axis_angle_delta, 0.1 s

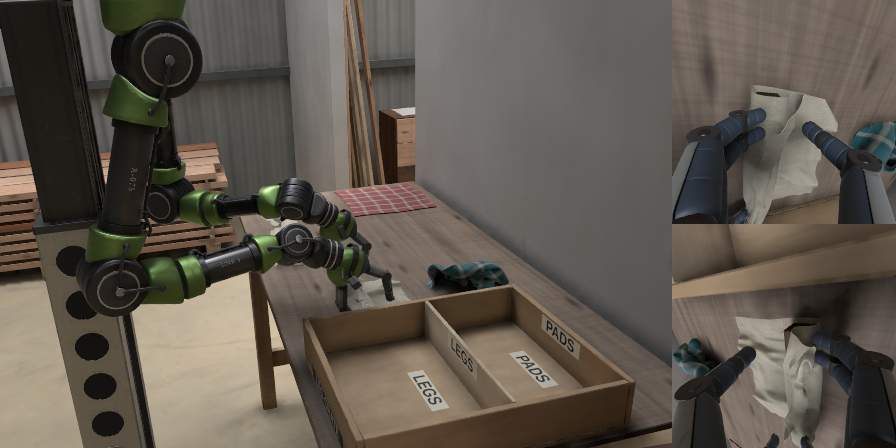R 453 -158 56, 47 0 -88, -88 0 -47, 62, tips 0 -40 145, 12 39 147, -12 39 147. L 464 37 56, 27 1 -96, 96 4 27, 40, tips 0 29 146, 12 -28 146, -12 -28 147. Base. Camera 96 -1283 685, 23 91 -35, 96 -26 -4

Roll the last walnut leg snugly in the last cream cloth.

right position: 1.0 0.0 0.6; rotation: -0.02 1.00 0.00 5.0; gripper: 6.2; thumb: 0.0 0.0 0.0; index: 0.0 0.0 0.0; middle: 0.0 0.0 0.0
left position: 0.8 -0.2 -0.3; rotation: 0.01 1.00 -0.07 3.6; gripper: 4.0; thumb: 0.0 0.0 0.0; index: 0.0 0.0 0.0; middle: 0.0 0.0 0.0
base: 0.0 0.0 0.0
